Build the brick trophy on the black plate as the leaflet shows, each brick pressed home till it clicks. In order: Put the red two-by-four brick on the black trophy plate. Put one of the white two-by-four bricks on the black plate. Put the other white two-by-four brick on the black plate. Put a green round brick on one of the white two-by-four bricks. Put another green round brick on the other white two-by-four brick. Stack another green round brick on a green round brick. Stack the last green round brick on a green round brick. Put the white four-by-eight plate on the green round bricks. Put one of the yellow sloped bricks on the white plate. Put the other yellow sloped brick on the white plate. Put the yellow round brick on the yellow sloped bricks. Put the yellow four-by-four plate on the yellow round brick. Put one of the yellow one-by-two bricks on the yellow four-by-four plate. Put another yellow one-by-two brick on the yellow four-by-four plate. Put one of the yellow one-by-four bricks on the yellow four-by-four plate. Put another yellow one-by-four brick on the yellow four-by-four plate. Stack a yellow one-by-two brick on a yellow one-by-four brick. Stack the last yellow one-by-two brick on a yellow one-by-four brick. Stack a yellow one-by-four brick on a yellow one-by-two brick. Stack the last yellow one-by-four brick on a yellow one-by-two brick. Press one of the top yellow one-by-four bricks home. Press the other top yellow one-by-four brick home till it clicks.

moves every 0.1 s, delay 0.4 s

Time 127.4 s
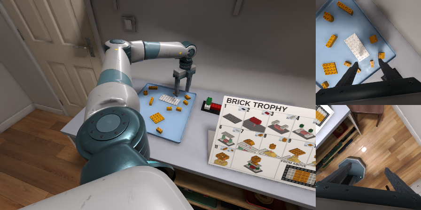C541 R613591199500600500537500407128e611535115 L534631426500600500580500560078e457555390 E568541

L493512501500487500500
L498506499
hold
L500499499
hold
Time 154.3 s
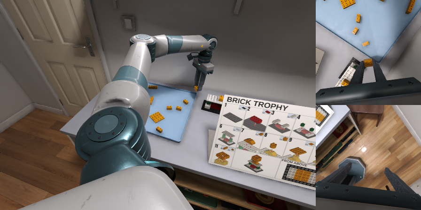C541 R613589199500600500537500407128e611535115 L562623427500600499459500591030e484551392 E568541

L511494491500476499500
L511494491500476500500
L511493491500476500500
L510494492500477500500
L507495494500484500500
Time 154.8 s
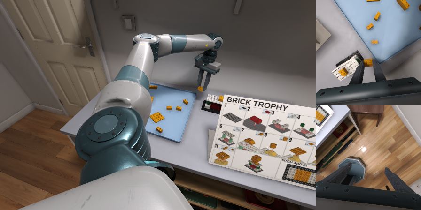C541 R613589199500600500537500407128e611535115 L566622424500600500430500572030e487550392 E568541

L503497496
hold
hold
hold
L503498496500492500500e506495499
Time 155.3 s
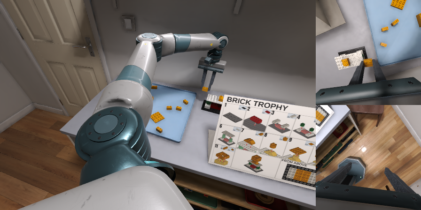C541 R613589199500600500537500407128e610535115 L570620421500600500412500548030e490550392 E568541

L507496494500484500500
L510494491500478500500
L511494491501476500500
L511495491500476500500
L511495491500476500500
L510495491500476500500
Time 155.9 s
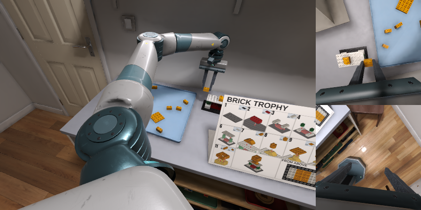C541 R613589199500600500537500407128e611535115 L572619420500600500407500536030e492548392 E568541

L510496492500476500500
L509497492500476500500
L509497492500476500500
L509498492500476500500
L508498493500476500500
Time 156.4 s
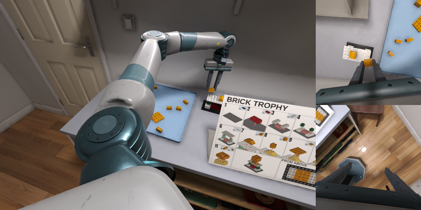C541 R613589199500600500537500407128e611535115 L577618416500600500400500500030e495548391 E568541

L507499494500476500500
L506500494500476500500
L506501494500476500500
L506501495500477500500
L505502495500477500500
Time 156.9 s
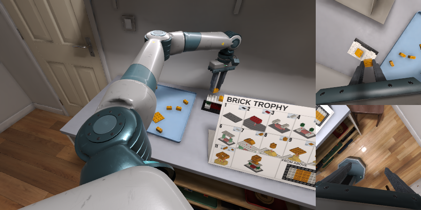C541 R613589199500600500537500407128e610535115 L581617413500600500406500465030e499547391 E568541

L504503496500476500500e506497498
L502503497500476500500e506499499
L501503498500476500500
L500503498500476500500
L500504499501477500500
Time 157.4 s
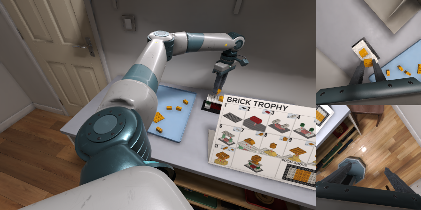C541 R613589199500600500537500407128e610535115 L584618411500600500424500435030e501548390 E568541

L500505499501482500500
L499505499500488500500
hold
L499501499
hold
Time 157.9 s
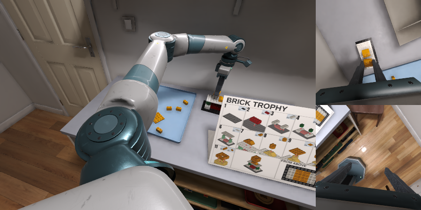C541 R613590199500600500537500407128e611535115 L584621411500600500452500413030e502549390 E568541

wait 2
L500502499
L500505499
L501508499
L501509499
L501509498
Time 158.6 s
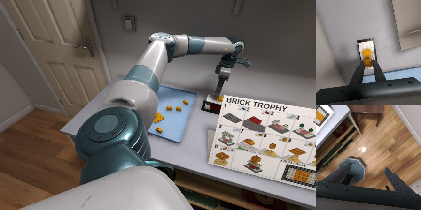C541 R613590199500600500537500407128e611535115 L584623411500600500458500409030e502549390 E568541

L500508498
L500506498
L499504499
L499504499
L499505500
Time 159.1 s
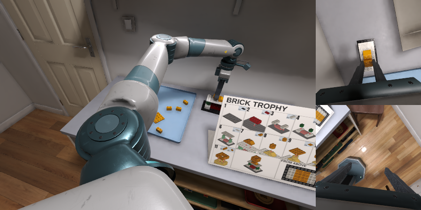C541 R613590199500600500537500407128e610535115 L585626411500600500458500409030e503551390 E568541

L499507499
L499509499
L499510499
L499509499
hold
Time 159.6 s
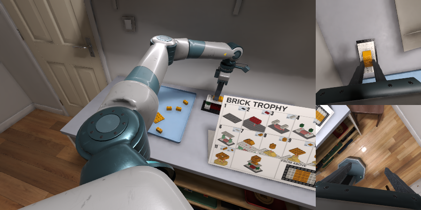C541 R613590199500600500537500407128e611535115 L585629411500600500458500409030e503552390 E568541

hold
L499504500
L499501500
L499500500
L499500499500500500510
L499500499500500500509
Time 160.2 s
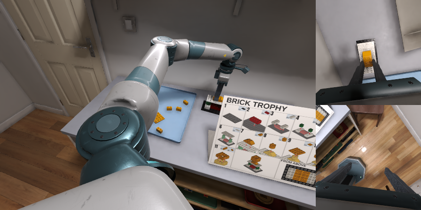C541 R613590199500600500537500407128e611535115 L586629411500600500458500409030e503552390 E568541

hold
hold
L499497499
L499489499
L497481500
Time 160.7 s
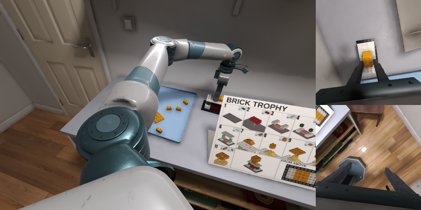C541 R613590199500600500537500407128e610535115 L585630411500600500458500409039e503552390 E568541

L489477502500498500500
L477479506500496500500
L461487512500494500500
L448494516500493500500e455497505
L439500519500493500500
L436504520500493500507
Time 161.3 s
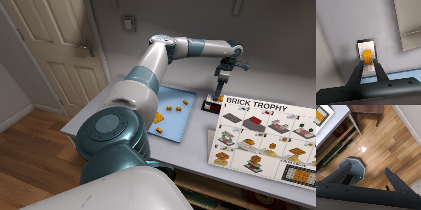C541 R613590199500600500537500407128e610535115 L584625411500600500459500409039e501551390 E568541

L435505520500493500500
L435506520500493501500
L435505521500493501500
L435506521500493501500
L435506521500493500500
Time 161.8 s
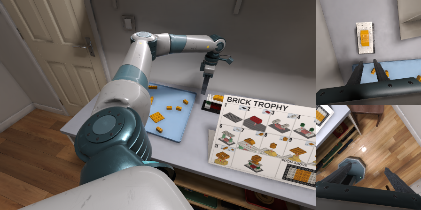C541 R613589199500600500537500407128e611535115 L561622419501600500468500405046e477550392 E568541

L434506520500493500500
L434505520500493500500
L434505520500493500500
L435505520500493500500
L435506520500493501500
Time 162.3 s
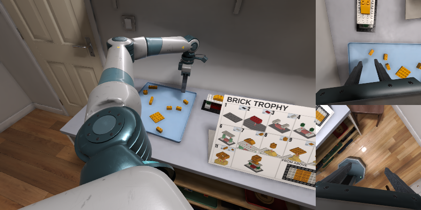C541 R613589199500600500537500407128e611535115 L533625429500600500479500402046e455554390 E568541

L435506520500493501500
L436506520500493501500e471507486
L437509520501493500500e474509487
L441512518501493500500
L452517515501493500500
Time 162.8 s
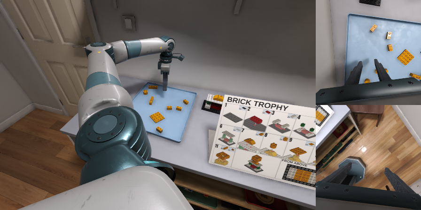C541 R613589199500600500537500407128e611535115 L509628437501600500488500401046e441556385 E568541

L465520510500494500500
L480518505500495501500
L491513502500496501500
L497507500
L499502499501499500500
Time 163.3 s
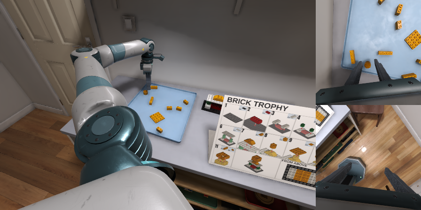C541 R614590199500600500537500407128e611535115 L482634447501600500499500400046e429560380 E568541

hold
hold
L500498499
hold
hold
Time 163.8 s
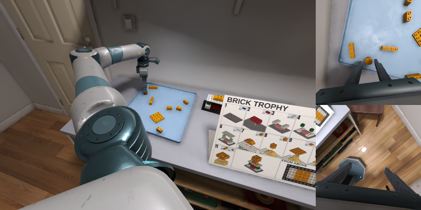C541 R614590199500600500537500407128e611535115 L478639448500600500504500400046e428560379 E568541

L500502499
L500506499
L500512498
L500514498
L500513498
L500509499
hold
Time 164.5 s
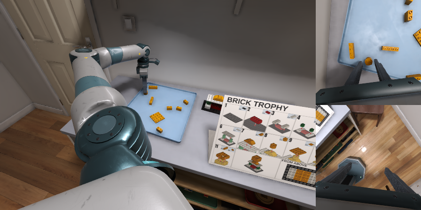C541 R614590199500600500537500407128e611535115 L478640448500600500504500400046e428560380 E568541

hold
L499499499
L499499499500500500460
L499499499500500500460
L500498499500500500462
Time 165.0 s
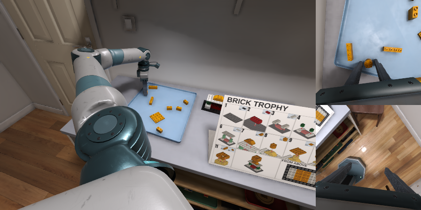C541 R614590199500600500537500407128e611535115 L478645448500600500503500400046e429560380 E568541

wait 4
L499499499
hold
hold
L501489498500501500500
L505480497500502500500
L519472493500504500500
L533471487500506500500
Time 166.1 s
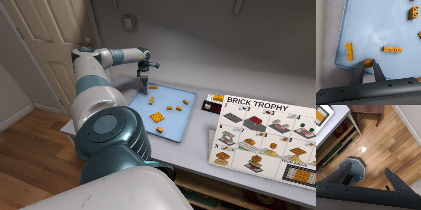C541 R614590199500600500537500407128e611535115 L478645448500600500503500400030e430560380 E568541

L548474483500507500500
L556478480500507500500
L561482478500506500500
L563484477500506500500
L563485477499506500500
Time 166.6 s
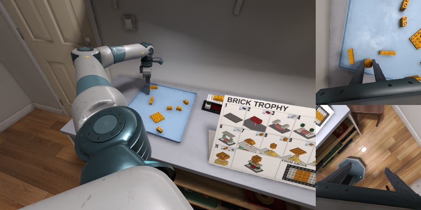C541 R614590199500600500537500407128e611535115 L486637445500600500498500400030e430559380 E568541

L563486477499507499500
L563486477500507499500
L563486477500507500500
L563485477500507500500
Re500500501 L563485477500507500500e549489511
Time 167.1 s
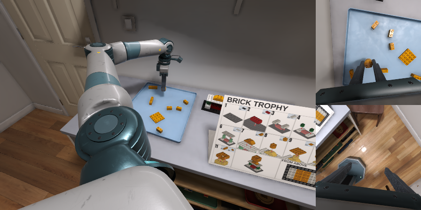C541 R613590199500600500537500407128e611535115 L514629435500600500488500401030e445556387 E568541

L563485477500506499500
L563484478500506499500
L563484478500506499500
L563485477500507500500
L563486477500507500500
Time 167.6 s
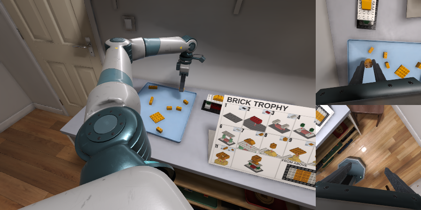C541 R613589199500600500537500407128e611534115 L541623426499600500478500402030e463552391 E568541

L563487477500507499500
L562489478501506499500
L558494479501506499500
L548502482501506499500
L535509487500506499500e536499493
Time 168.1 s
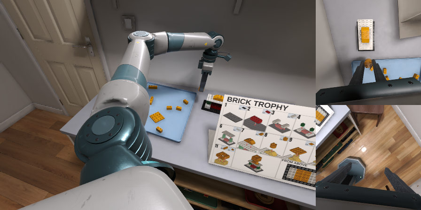C541 R613589199500600500537500407128e611534115 L566618417499600500469499405030e482548392 E568541

L520512492500505499500e522501495
L508511496
L501507499500502500500
hold
hold
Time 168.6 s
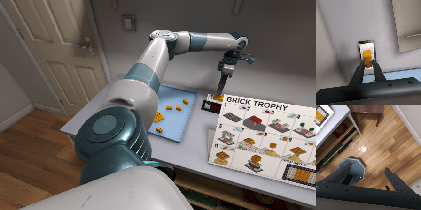C541 R613589199500600500537500407128e610534115 L588619409500600500460500408030e504546389 E568541

hold
hold
L500499499
L501500499
L501501499
L500502499
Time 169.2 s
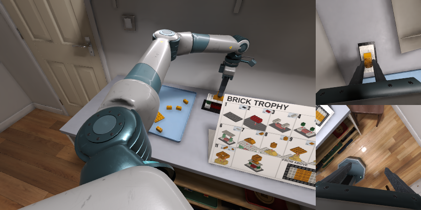C541 R613589199500600500537500407128e610534115 L588620409500600500459500409030e505546389 E568541

L499502499
L499503499
L499504499
L499505499
L499507499
L499510499
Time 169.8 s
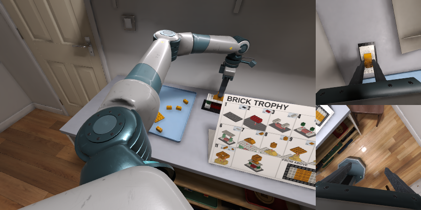C541 R613589199500600500537500407128e610534115 L589621409500600500459500409030e506547389 E568541

L499511499
L499509499
hold
hold
L499505499
